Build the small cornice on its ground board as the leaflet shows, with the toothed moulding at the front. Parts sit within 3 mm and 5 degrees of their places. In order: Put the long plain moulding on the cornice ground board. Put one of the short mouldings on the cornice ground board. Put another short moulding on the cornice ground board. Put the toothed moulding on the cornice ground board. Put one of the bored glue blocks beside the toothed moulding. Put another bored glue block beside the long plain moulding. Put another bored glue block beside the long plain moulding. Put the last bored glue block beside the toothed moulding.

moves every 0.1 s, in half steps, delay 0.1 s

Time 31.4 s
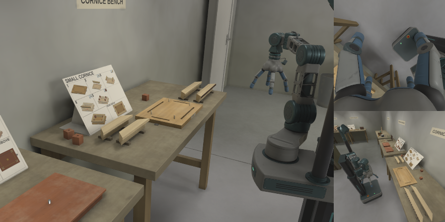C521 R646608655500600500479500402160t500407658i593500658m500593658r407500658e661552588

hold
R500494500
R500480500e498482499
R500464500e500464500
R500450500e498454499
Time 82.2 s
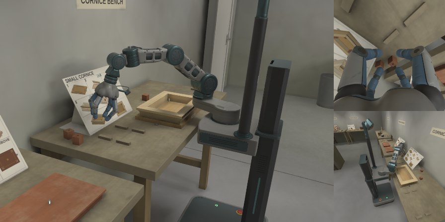C521 R426632578474595485468476408058t500462658i538500658m500538657r462500658e506566622

R426546449502488508500
R450550470
R473540486
R488522500
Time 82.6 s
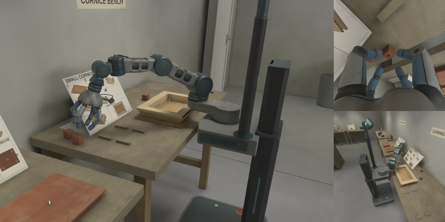C521 R410640566471594484477477405058t500462658i538500658m500538657r462500658e493577611

R496508502
R499500502499500502500
hold
hold
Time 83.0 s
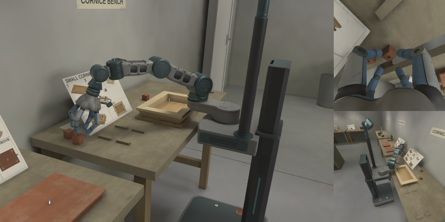C521 R409643565470594483477476406058t500462658i538500658m500538657r462500658e492579610

hold
R497514498
R490528497498502499500t500505500i495500500m500495500r505500500
R489534496
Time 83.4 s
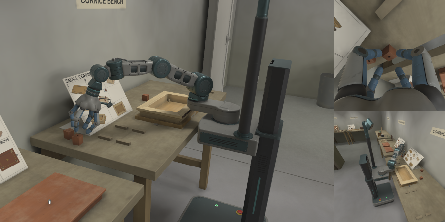C521 R409644565470594483477476406058t500462658i538500658m500538657r462500658e492579610

R490530494t500505500i495500500r505500500
R493526496t500503499i496500499m500496499r505500499
R493522496t500506498i491500497m500491497r509500497
R497514498t500505500i495500500m500496500r505500500
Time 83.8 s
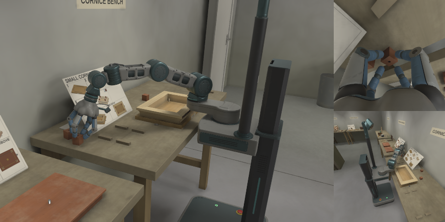C521 R406651564470594483476475406047t500467657i533500657m500533657r467500658e490583609

R498506499m500497501r504500501
Rt500502501i499500501m500499501
Rt500504501i497500501m500497501r497500501
Rt500505500i496500500m500496500r497500500
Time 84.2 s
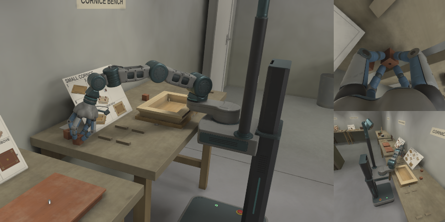C521 R406653564470594483477475406038t500472657i528500657m500529657r472500658e489584608

Rt500505500i499500500m500501500
Rt500503498i496500498m500496498r507500498
Rt500506497i490500496m500489496r513500496
Rt500508495i485500493m500482492r518500493
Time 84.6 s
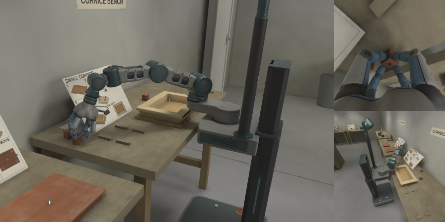C521 R406653564470594483476475406035t500475658i527500658m500529658r471500658e489584608

Rt500507497i487500495m500485494r513500495
R500496500t500505498i490501496m500488496r510500497
R505480503m500489495
R514458508i491501496
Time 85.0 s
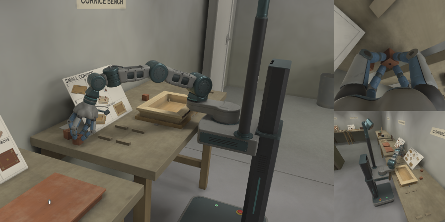C521 R406653564470594483476475406033t500476657i525500657m500527657r474500657e489584608

R524428514i491501496
R534406520501498498500e531452526
R554412534501488498500i490501495m501488495r511501495e544448547
R573434553501478498500t500507497i488501495m501486494r512501494
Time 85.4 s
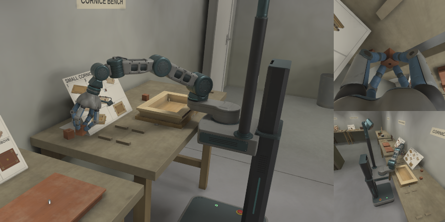C521 R410639567470594483477475406033t500476657i525500657m500527657r474500658e494576612

R588464568500470500500t500508497i487501495m501485494r514501494
R597488571501462498500i486501494m501484493r515501493
R602500574501458498500i486501494m501484493r514501494
R601502576499458497500i486501494m501484493r514501494
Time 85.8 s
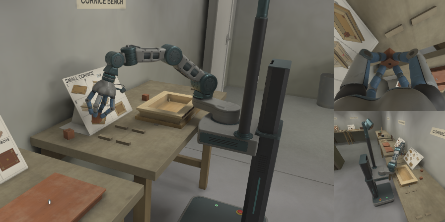C521 R428630579474594478496476403032t500476657i525500657m500527657r474500657e508564628

R601502576499458497500i486501494m501484493r514501494
R600502575499458497500i486502494m501484493r514501494
R601504573499458497500i486502494m501484493r514501494
R601502576501458498500i486502494m501484493r514501494
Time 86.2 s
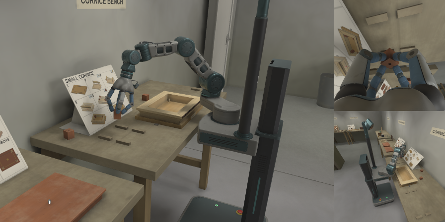C521 R449630595481594471525476406032t500476657i525500657m500527657r474500657e524556643

R601502576502458497500i486502494m501484493r514502494e571482549
R601502573502458497500i486502494m502484493r514502494e567484544
R600502575499458497500i486502494m502484493r514502494e568486542
R600502575499458497500i486502494m502484493r514502494
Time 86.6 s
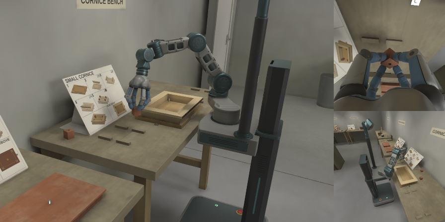C521 R470630610491594468551477417032t500476657i525500657m500527657r474500657e540551654

R601502576501458498500i486502494m502484493r514502494
R601502573501458498500i486502494m502484493r514502494
R601502573501458498500i486502494m502484493r514502494
R601502573502458497500i486502494m502484493r514502494
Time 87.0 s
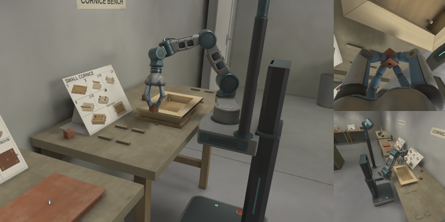C521 R491630626500594467573477436032t500476657i525500657m500527657r474500657e555547661

R597502571502460497500i486502494m502484493r514502494
R587504565499462497500i486502494m502483493r514502494
R563512547499472497500i486502494m502483493r514502494
R535520528501484498500i486503494m502483493r514502494
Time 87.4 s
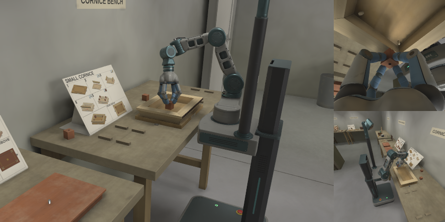C521 R511631641510594469588477459032t500476657i525500657m500527657r474500657e568545664

R514516511i486503494m502484493r514502494
Rt500504499i490502496m502489496r509502497
Ri490502496m502489496r509502497
Rt500504498i490502496m502488495r509502496
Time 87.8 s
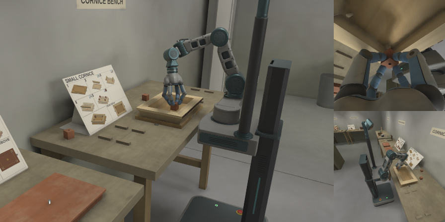C521 R516634644513594470591476465032t500476657i525500657m500527657r474500657e571545664

Ri490502496m502487495r510502496
Ri490502496m502487495r510502496
R500502500i490503496m502487495r509502497
R501514498497500501500i490503496m502487495r509502497
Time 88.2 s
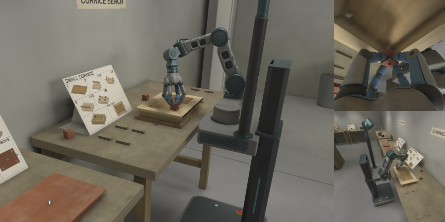C521 R516634644513594470591476465033t500475657i525500657m500527657r474500657e571545664

R501524498493502500500i490503496m502487495r509502497
R502526497i490503496m502487495r510502496
R503524495i489503496m502487495r510502496
R503520495i489503496m503487495r509502496
